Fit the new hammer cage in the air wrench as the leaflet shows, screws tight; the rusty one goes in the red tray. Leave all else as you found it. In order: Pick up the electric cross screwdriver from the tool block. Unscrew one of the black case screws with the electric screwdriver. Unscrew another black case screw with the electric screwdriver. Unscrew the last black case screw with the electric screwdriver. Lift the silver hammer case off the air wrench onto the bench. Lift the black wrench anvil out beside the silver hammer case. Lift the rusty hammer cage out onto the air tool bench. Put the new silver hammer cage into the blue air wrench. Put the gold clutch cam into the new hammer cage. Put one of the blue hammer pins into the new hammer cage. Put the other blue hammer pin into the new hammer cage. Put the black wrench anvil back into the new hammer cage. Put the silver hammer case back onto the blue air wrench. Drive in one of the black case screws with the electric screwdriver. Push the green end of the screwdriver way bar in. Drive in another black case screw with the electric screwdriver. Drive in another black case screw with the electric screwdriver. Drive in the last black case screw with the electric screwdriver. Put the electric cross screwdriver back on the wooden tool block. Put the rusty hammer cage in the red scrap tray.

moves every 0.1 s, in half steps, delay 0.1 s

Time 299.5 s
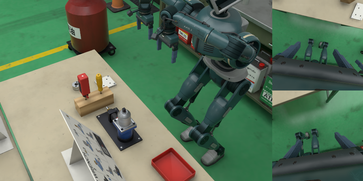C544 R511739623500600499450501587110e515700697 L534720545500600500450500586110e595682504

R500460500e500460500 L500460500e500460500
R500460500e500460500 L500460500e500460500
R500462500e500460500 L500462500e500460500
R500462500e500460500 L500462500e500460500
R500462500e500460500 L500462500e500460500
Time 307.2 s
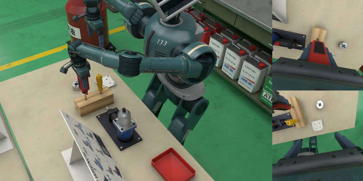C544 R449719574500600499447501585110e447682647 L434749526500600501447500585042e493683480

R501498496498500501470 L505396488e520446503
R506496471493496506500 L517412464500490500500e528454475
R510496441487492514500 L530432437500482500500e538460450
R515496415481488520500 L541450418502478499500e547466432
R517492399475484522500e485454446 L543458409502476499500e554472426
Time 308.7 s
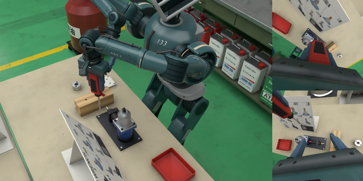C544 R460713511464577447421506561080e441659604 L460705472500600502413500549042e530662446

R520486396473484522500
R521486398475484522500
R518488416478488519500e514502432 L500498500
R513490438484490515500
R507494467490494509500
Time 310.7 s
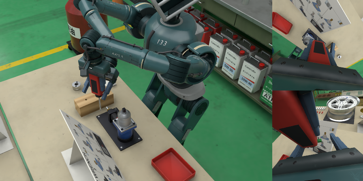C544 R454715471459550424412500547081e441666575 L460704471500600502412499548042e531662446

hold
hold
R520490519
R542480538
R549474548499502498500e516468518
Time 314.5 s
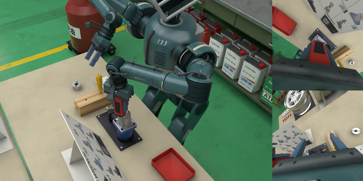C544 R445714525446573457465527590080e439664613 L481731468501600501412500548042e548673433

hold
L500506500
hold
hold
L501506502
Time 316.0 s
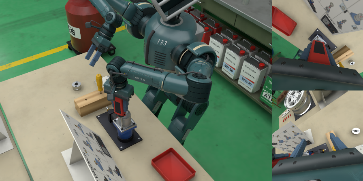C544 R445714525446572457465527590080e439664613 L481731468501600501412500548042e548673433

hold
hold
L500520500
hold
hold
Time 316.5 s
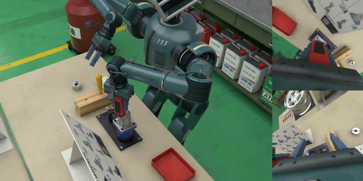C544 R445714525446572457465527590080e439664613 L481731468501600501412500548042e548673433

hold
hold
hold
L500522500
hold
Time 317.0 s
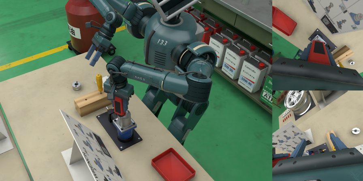C544 R445714525446572457465527590080e439664613 L481731468501600501412500548042e548673433

L500522500
hold
L501522502
hold
L500522500
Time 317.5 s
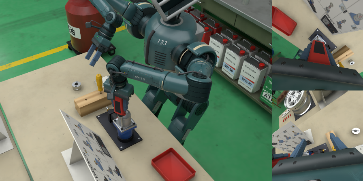C544 R445714525446572457465527590080e439664613 L481730468501600501412500548042e548673433

L500522500
hold
hold
L500522500
hold
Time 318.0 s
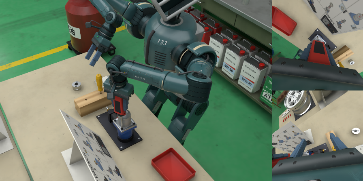C544 R445714525446572457465527590080e439664613 L481730468501600501412500548042e548673433

hold
hold
L500520500
hold
hold
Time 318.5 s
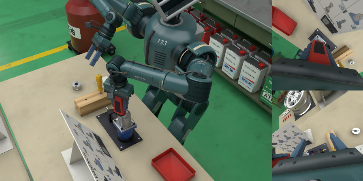C544 R445714525446572457465527590080e439664613 L481730468501600501412500548042e548673433

hold
hold
hold
hold
hold
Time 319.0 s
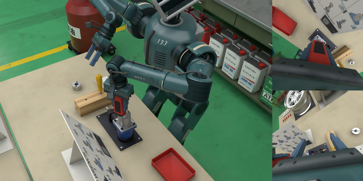C544 R445714525446572457465527590080e439664613 L481730468501600501412500548042e548673433

hold
L502500499
L501484498
L498478499
L493484504
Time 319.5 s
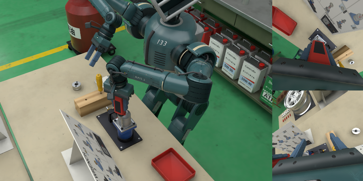C544 R445714525446573457465527590080e439664614 L481729468501600502412500548042e548673433

L480494512
L466498520e465486516
L462498536e456484521
L469498551e455486523
L483500549e468490518
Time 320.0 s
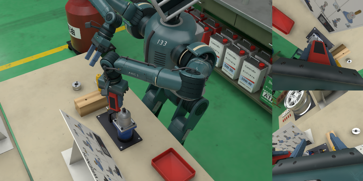C544 R445714525446573457465527590080e439664613 L475727473501600502412500548042e541670436

L495502535e480492512
L500502521
L501502510
L501508504
L502514499
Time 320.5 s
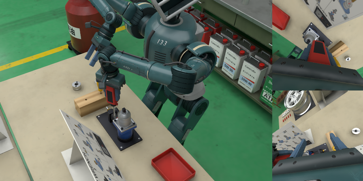C544 R445714525446573457465527590080e439664613 L473728481501600502412500548042e536668439

L501514498
L500510500
L501506502
L500504500
L500504500
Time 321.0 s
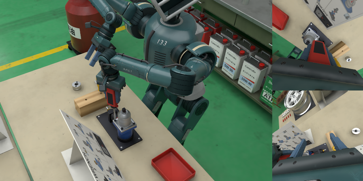C544 R445714525446573457465527590080e439664613 L473731481501600502412500548042e536670439

L500506500
hold
hold
hold
L500508500
hold
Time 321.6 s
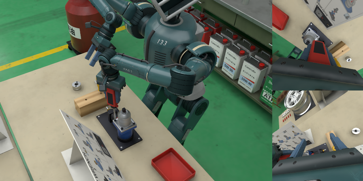C544 R445714525446573457465527590080e439664613 L473731481501600502412500548042e535670439

L500510500
hold
hold
hold
hold
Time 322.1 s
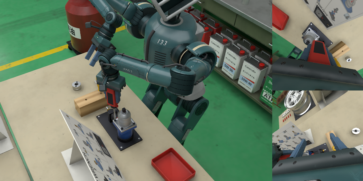C544 R445714525446573457465527590080e439664613 L473731481501600502412500548042e535670439

hold
hold
hold
L500512500
L500514500
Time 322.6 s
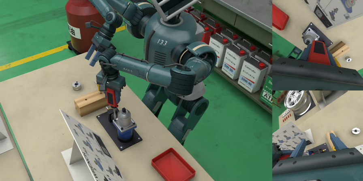C544 R445714525446572457465527590080e439664613 L473731481501600502412500548042e535670439

L500516500
L500520500
hold
L500524500
hold
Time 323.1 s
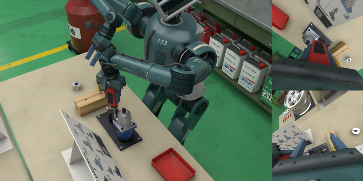C544 R445714525446572457465527590080e439664613 L473731481501600501412500548042e535669439

hold
hold
hold
hold
L499526498
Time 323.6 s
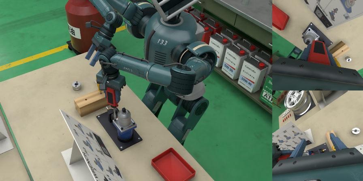C544 R445714525446572457465527590080e439664613 L473730481501600501412500548042e535669439

hold
L499526498
hold
hold
L500526500
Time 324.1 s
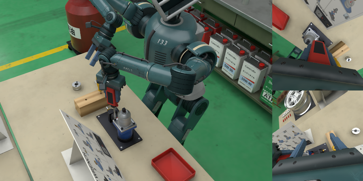C544 R445714525446572457465527590080e439664613 L473730481501600501412500548042e535669439

hold
hold
hold
L499524498
hold
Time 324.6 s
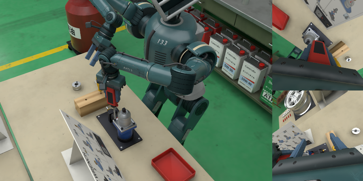C544 R445714525446572457465527590080e439664613 L473730481501600501412500548042e535669439

hold
hold
hold
L500522500
hold
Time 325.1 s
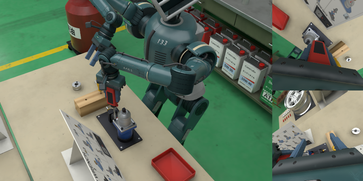C544 R445714525446572457465527590080e439664613 L473730481501600502412500548042e535669439

hold
hold
hold
hold
hold
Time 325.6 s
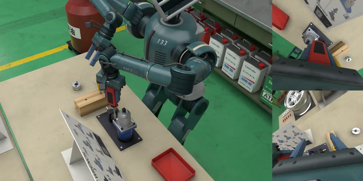C544 R445714525446572457465527590080e439664613 L473730481501600501412500548042e535669439

hold
hold
hold
hold
hold
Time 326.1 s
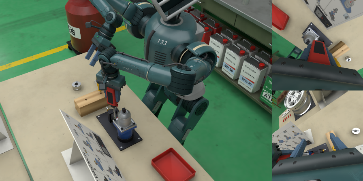C544 R445714525446572457465527590080e439664613 L473730481501600501412500548042e535669439

L499518498
L499502498
L500486500
L502480501
L504484507
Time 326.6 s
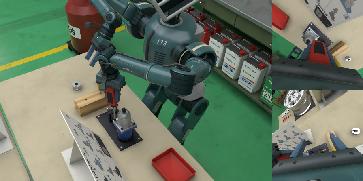C544 R445714525446573457465527590080e439664613 L473730481501600502412500548042e536669439

L510494520
L520498534e500486508
L538498537e512484505
L551498531e522488498
L547500518
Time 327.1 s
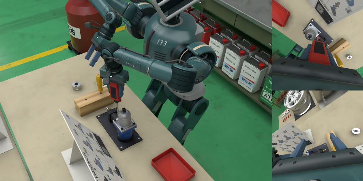C544 R445714525446573457465527590080e439664613 L478728487501600502412500548042e537666440

L535500507
L521502500
L510504499
L504510499
L502514499
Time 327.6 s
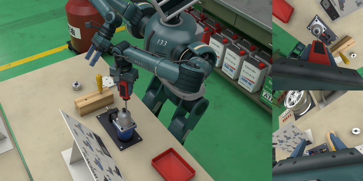C544 R445714525446573457465527590080e439664614 L486728490501600502412500548042e542666438

L500514500
L500510500
L500506500
L501506502
hold
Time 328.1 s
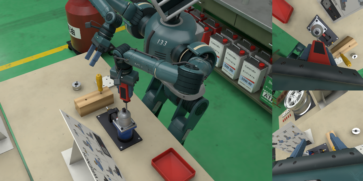C544 R445714525446573457465527590080e439664613 L486731489501600502412500548042e541667438

L501508502
hold
hold
hold
hold
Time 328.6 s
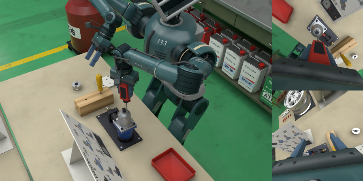C544 R445714525446573457465527590080e439664613 L486731490501600501412500548042e541667438

hold
hold
hold
L500510500
L500512500
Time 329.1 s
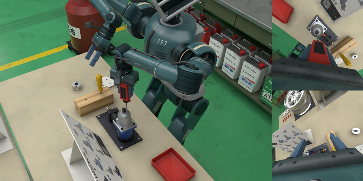C544 R445714525446573457465527590080e439664613 L486731490501600501412500548042e541667438

L500514500
L500516500
L500518500
L500520500
hold
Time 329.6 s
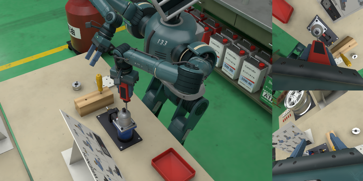C544 R445714525446572457465527590080e439664613 L486731490501600501412500548042e541667438

hold
hold
hold
hold
hold
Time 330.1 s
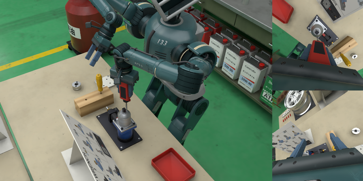C544 R445714525446572457465527590080e439664613 L486731490501600501412500548042e541667438

L500522500
hold
hold
hold
hold
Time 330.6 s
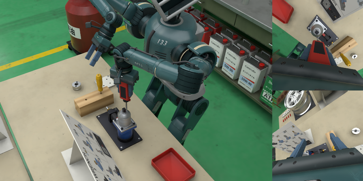C544 R445714525446572457465527590080e439664613 L486730490501600501412500548042e541667438

L500522500
hold
hold
hold
hold
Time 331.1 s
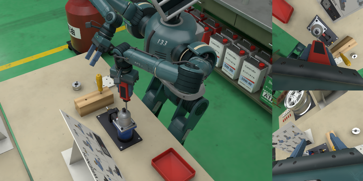C544 R445714525446572457465527590080e439664613 L486730490501600501412500548042e541667438

L500522500
hold
hold
hold
hold
